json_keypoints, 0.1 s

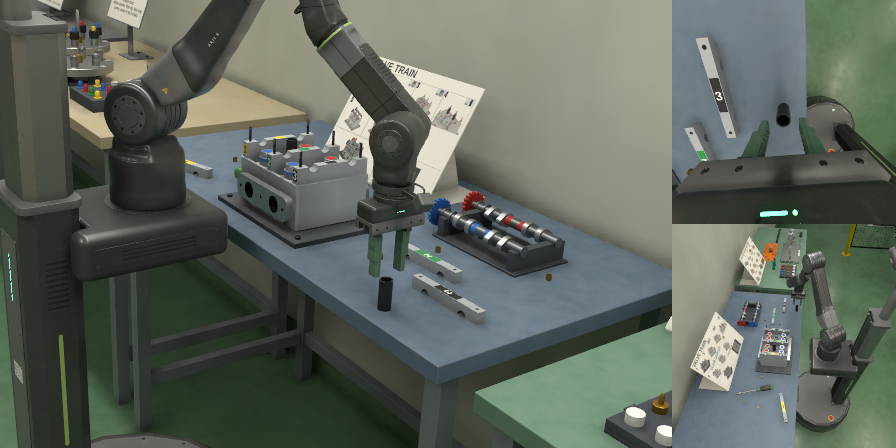R 275 -472 81, 0 0 -100, -100 2 0, 42. Base. Camera -646 -1530 695, 57 74 -36, 81 -59 5
{"arm": {"points": [274.8, -472.4, 200.9, 306.2, -472.8, 81.0, 244.2, -471.7, 80.8]}, "base": [0.0, 0.0, 0.000]}

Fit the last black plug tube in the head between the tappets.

{"arm": {"points": [276.3, -472.1, 176.8, 307.7, -472.7, 56.9, 245.7, -471.6, 56.7]}, "base": [0.1, 0.2, 0.000]}
